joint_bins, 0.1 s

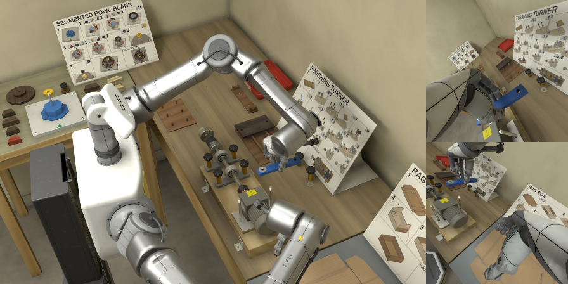R joints 55 91 -45 119 -80 62 -159, 477 -265 247, -22 12 -97, 89 43 -14, 89, tips 10 -2 134, 25 104 136, 6 104 135, -12 104 131. L joints 114 28 -107 82 -72 102 -21, 558 51 226, 0 3 -100, 5 -100 -3, 19, tips 15 -32 134, 25 -67 135, 6 -67 135, -11 -47 61. Torso joints 711. Base. Camera 127 -1173 1492, 14 73 -66, 96 -26 -9

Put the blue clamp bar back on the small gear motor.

128 128 128 128 128 128 128 219 128 128 128 128 128 128 128 128 128 128 128 128 130 126 131 135 134 128 140 11 128 128 128 128 128 128 128 128 128 128 128 128 128 128 128 128
